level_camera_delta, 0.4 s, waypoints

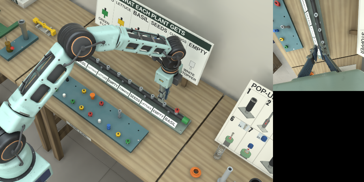R 174 1168 815, -1 100 -1, 61 2 79, 11. Base. Camera 1290, 5 81 58, 100 -6 0

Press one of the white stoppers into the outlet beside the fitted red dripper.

R515503514501500499490 B500500500
